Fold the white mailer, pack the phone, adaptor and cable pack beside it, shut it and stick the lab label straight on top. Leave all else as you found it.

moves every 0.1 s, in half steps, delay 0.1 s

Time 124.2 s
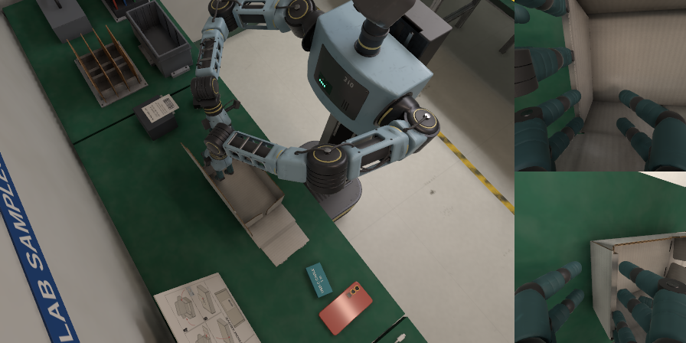C566 R479754389526590466555457428041t519472631i519528631m481528631r481472631e476703482 L471754365487599507559513420042t519528631i519471631m481472631r481528631e543675328

R500522498 Li500533491
R500524498
R502522498
R502520498 Li500534491
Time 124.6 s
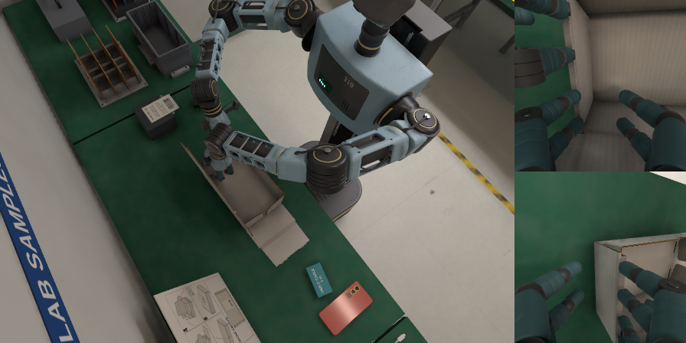C566 R478757389526590466555457429041t519472631i519529631m481529631r481472631e477704482 L471754365487599507559513420042t519528631i519471631m481472631r481528631e543675328

R502520498
R500518498502500502500i500496500 Li500528492
R500518498m500496501 Li500487504
Ri500495501m500496501 Li500474507m500505501
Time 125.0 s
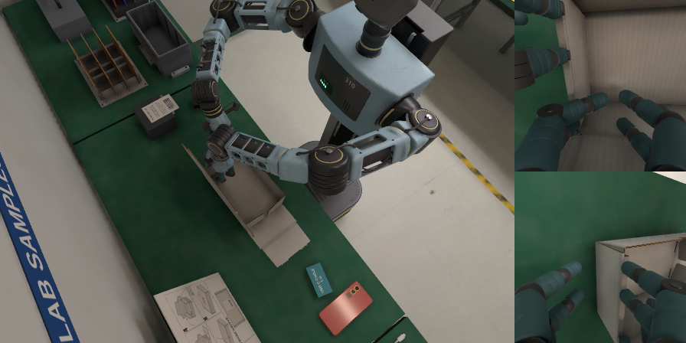C566 R478758389526590465555456429043t519472631i519531631m481531631r481472631e477704483 L472755363486599505558512419011t519528631i519502624m481468630r481528631e544675328

Rm500495501 Li500473507
Ri500493500m500494500 Li500483503m500506501
Rm500493500
Ri500492500m500492500 Li500495500m500506502
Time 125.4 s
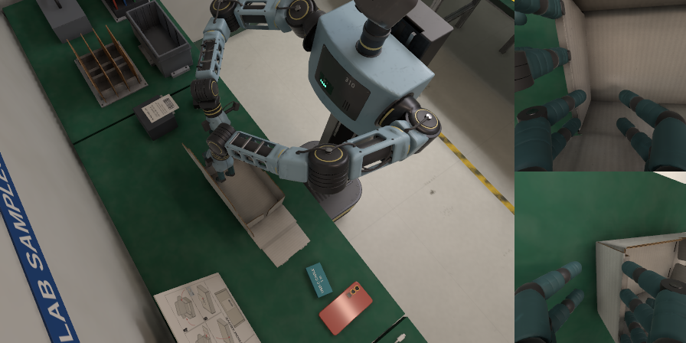C566 R478758389527590465555456429044t519472631i519532631m481531631r481472631e477704483 L472755363486599504558511419036t519528631i519476631m481469630r481528631e543675328

R500516500509500504500i500492500 L503520497501500496500i500494500m500507502
R500514500515500511500i500491500m500492500 L502522498506500501500i500493500m500508502
R498514500522500515500m500491500 L502522498513500505500
R498512500527500520500i500490500 L503522497516500509500i500493501m500509501
R498514500530500522500m500491500 L503518497519500510500i500493501
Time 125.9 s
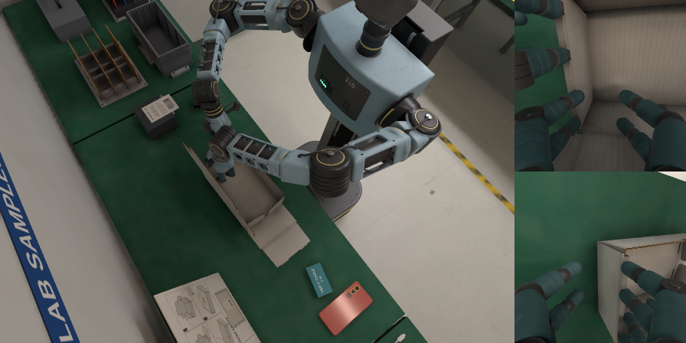C566 R478757389523592468557461428043t519472631i519531631m481531631r481472631e477704481 L472755364483598508557517420038t519528631i519475630m481469631r481528631e545675325

R498514500532500523500i500489500m500490500 L502514498519500510500i500493501m500510500
R497516503532502522500 L502502498516500509500i500493501m500511499
R497518503532502522500m500490499 L503486495514500507500i500493501m500512499
R497520503527502520500i500490499m500490499 L521466483504498499500i500495501m500511498
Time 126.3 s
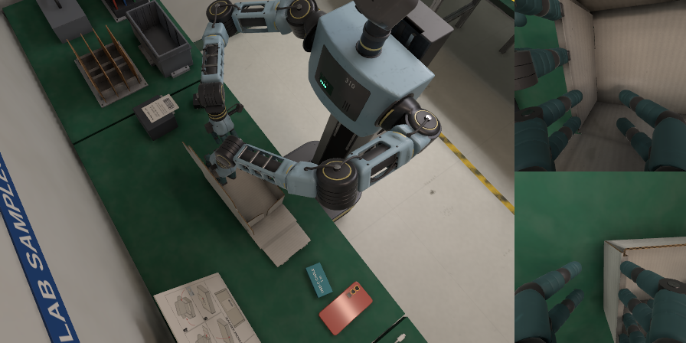C566 R478756389514597481560477424042t519472631i519530631m481529631r481472631e474703475 L472756363475595519555530422041t519528631i519471631m481470633r481528631e549677319

R498520502524502517500 L547446463491496486500i500502500m500499499
R498522502518502514500m500494500 L571440443480496476500i500504500m500494500
R500522502512500509500i500499502m500500502 L586444429477496470500m500493500
Ri500506503m500506503 L594460417477498472500e549444470
